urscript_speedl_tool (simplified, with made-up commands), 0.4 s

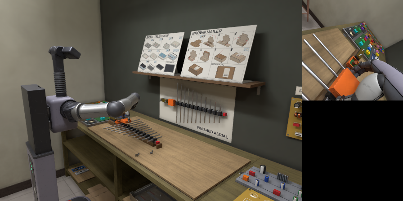R -180 469 1433, 0 100 0, -63 0 78, 50, tips 12 7 105, 19 69 105, 5 69 105, -8 36 47. Base. Camera 572, 0 22 98, 100 0 0

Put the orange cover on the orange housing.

speedl(in_tool([-0.001, 0.001, 0.000, 0.00, 0.00, 0.00]), a=5)
rq_move(143)
set_thumb([0.000, 0.000, 0.000])
set_index([0.000, 0.000, 0.000])
set_middle([0.000, 0.000, 0.000])
set_ring([0.000, 0.000, 0.000])
set_base([0.002, 0.200, -0.007])
